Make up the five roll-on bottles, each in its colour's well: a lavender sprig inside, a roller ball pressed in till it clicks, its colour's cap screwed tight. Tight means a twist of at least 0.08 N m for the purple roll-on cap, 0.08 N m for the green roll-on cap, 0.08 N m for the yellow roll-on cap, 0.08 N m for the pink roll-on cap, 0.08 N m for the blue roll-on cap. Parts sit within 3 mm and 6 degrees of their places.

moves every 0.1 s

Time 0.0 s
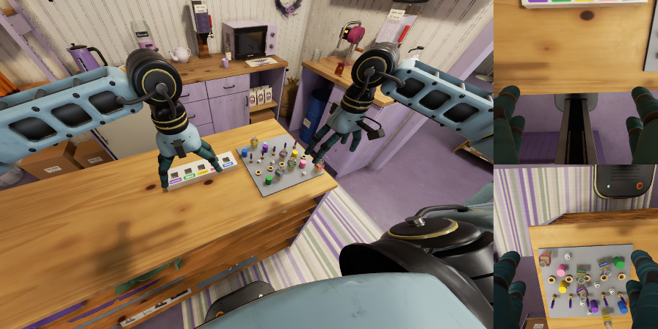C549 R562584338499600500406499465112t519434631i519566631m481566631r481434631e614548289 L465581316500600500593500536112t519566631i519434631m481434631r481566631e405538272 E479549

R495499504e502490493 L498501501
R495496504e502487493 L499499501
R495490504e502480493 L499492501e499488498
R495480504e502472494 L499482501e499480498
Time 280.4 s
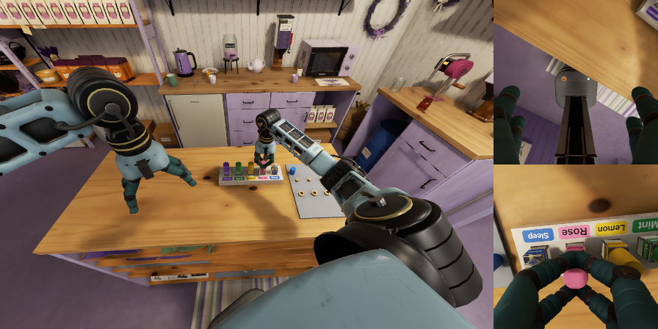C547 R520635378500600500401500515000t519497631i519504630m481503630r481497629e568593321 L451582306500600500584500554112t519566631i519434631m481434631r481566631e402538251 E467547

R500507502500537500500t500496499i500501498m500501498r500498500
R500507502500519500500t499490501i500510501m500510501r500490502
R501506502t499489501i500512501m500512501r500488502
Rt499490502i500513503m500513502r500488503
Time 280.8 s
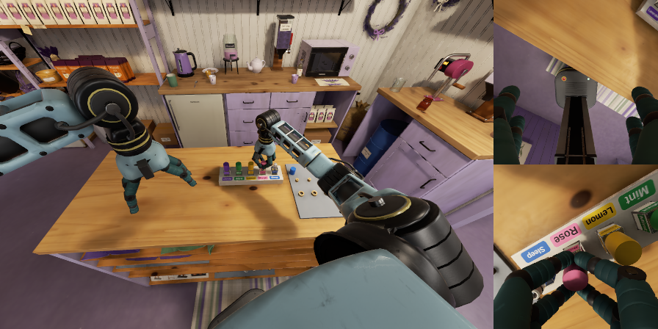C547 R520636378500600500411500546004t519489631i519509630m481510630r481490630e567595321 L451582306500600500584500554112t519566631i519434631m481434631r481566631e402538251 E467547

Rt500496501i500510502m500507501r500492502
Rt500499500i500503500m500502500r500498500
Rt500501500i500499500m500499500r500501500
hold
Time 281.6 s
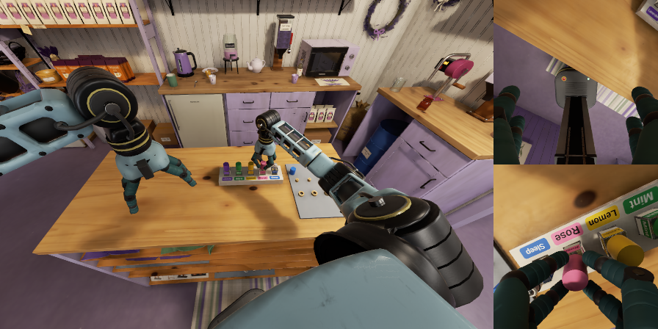C547 R520636378500600501405500530013t518486631i519515631m481515631r481485631e568594321 L451582306500600500584500554112t519566631i519434631m481434631r481566631e402538251 E467547

R500499501499426500500
R500499501500424500500
R500499502500423500500
R501500502500423500500
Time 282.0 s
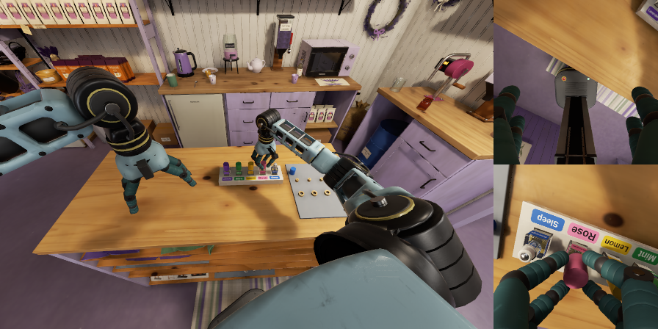C547 R520635378500600501412500452013t518486631i519515631m481515631r481486631e571590322 L451582306500600500584500554112t519566631i519434631m481434631r481566631e402538251 E467547

R501499502500423500500
R501500502500423500500
R500499502500423500500
R500500502500422500500
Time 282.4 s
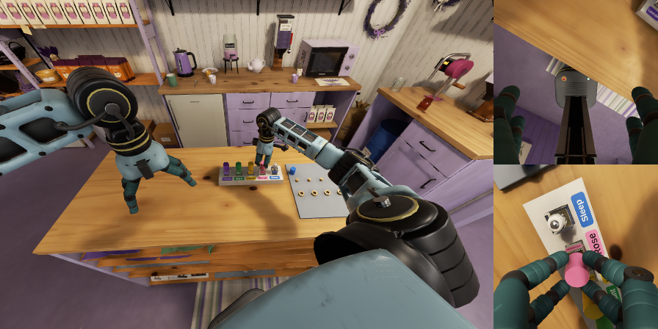C547 R520634378500600501476500403013t518486631i519515631m481515631r481486631e573586324 L451582306500600500584500554112t519566631i519434631m481434631r481566631e402538251 E467547

R500500502500422500500e504492502
R500501502500423500500
R500502502500423500500
R501502502500423500500
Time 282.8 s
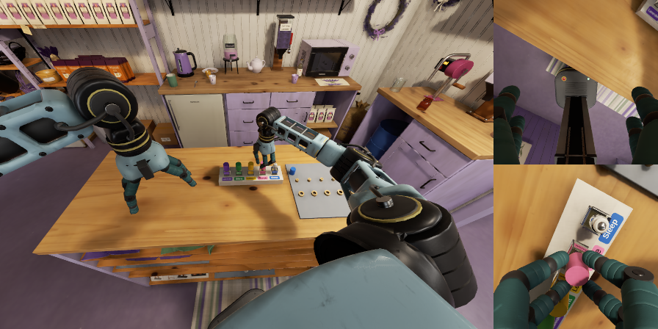C547 R520634378499600500556500417013t518486631i519515631m481515631r481486631e574584325 L451582306500600500584500554112t519566631i519434631m481434631r481566631e402538251 E467547

R501502501500423500500
R500502502500422500500
R500502502500422500500
R500502502500422500500
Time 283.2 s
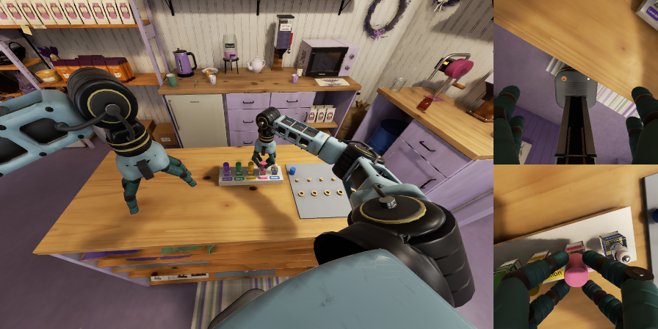C547 R520634378500600500599500486013t518486631i519515631m481515631r481486631e574581326 L451582306500600500584500554112t519566631i519434631m481434631r481566631e402538251 E467547

R501502502500423500500
R500502501500423500500
R500502502500423500500
R500502502500423500500
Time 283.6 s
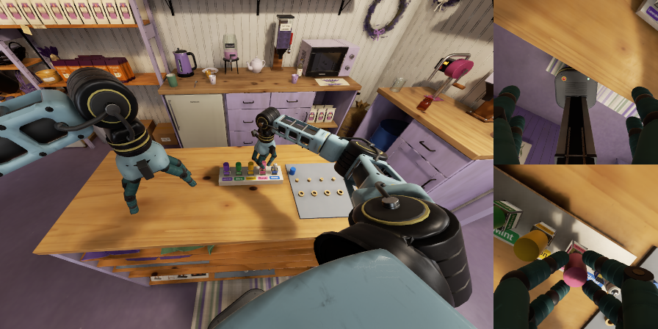C547 R520634378500600500577500564013t518486631i519515631m481515631r481486631e575579326 L451582306500600500584500554112t519566631i519434631m481434631r481566631e402538251 E467547

R500502502500423500500
R500502502500423500500
R500502502500422500500t500506500i500495500m500495500r500506500
R500501502499422500500
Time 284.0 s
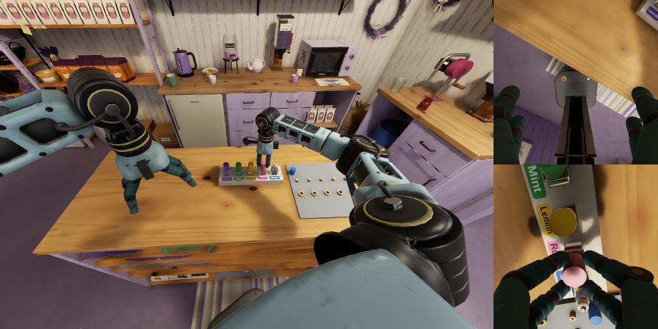C547 R520634378500600501504499600011t518487632i519514631m481514631r481487631e575577327 L451582306500600500584500554112t519566631i519434631m481434631r481566631e402538251 E467547

R501502501499426500500t500506500i500495500m500495500r500506500
R501502502499446500500t500506500i500495500m500495500r500506500
R501502502500468500500i500495500m500495500r500506500
R500502502i500495500m500495500r500501500
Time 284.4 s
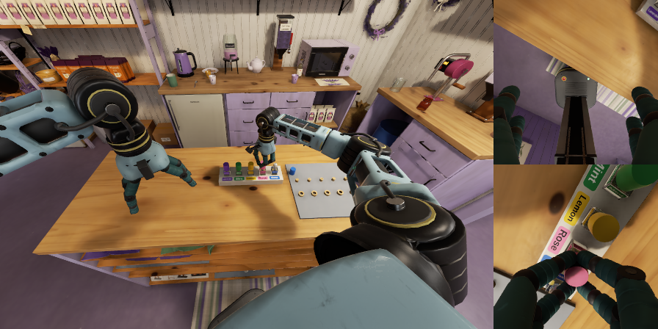C547 R520634378500600500443500582000t518494632i519509632m481508631r481493632e576576327 L451582306500600500584500554112t519566631i519434631m481434631r481566631e402538251 E467547

Rt500506497i500492496m500493497r500509496
Rt500509496i500487494m500489495r500514494
Rt500512494i500482491m500484492r500519491
Rt500514493i500479489m500481490r500521489
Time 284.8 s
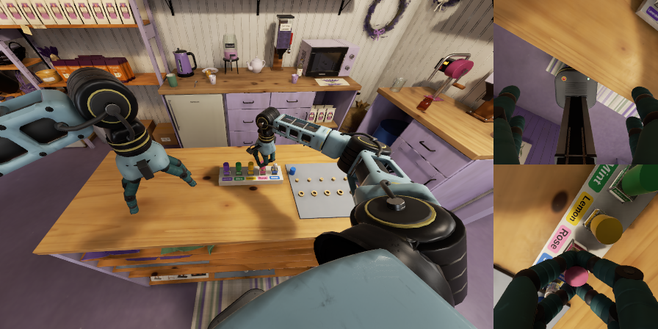C547 R520634378500600500439500580000t519497631i519506631m481504630r481497630e576576327 L451582306500600500584500554112t519566631i519434631m481434631r481566631e402538251 E467547

Rt500509495i500485492m500487493r500514492
Ri500487493m500488494r500513493
hold
Rt499509495i500485492m500486492r500515491
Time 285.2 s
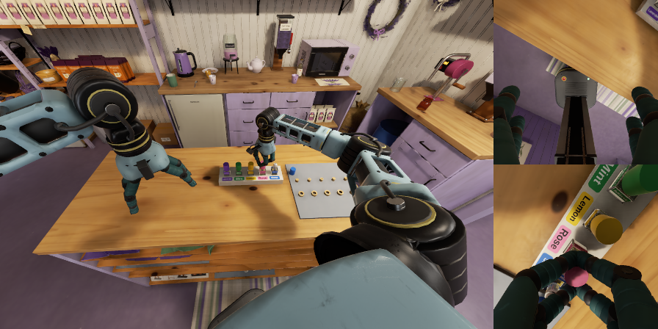C547 R520634378500600500439500580000t519498630i519505630m481504630r481497631e576576327 L451582306500600500584500554112t519566631i519434631m481434631r481566631e402538251 E467547

R500502502500515500500t499510495i500484491m500485492r500516491e500504499
R500503502500537500500t499508496i500486492m500487493r500514492
R500504502500558500500t500509496i500485492m500486493
R501503502500569500500t500510495i500484491m500485492r500515491
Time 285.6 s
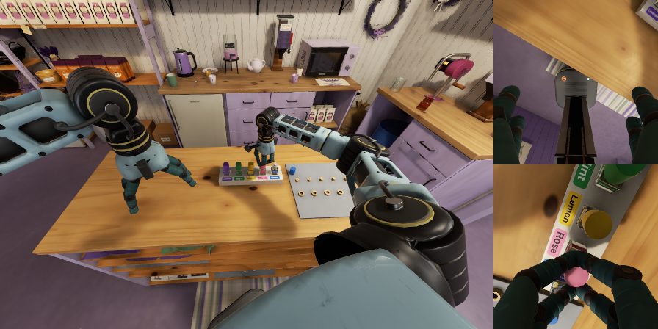C547 R520634378501600500465500594000t519497630i519505631m481504630r481498630e575577327 L451582306500600500584500554112t519566631i519434631m481434631r481566631e402538251 E467547

R500503501499574500500i500483491r500516491
R500503502500576501500
R500503502500577501500
R500503502500577500500i500484491
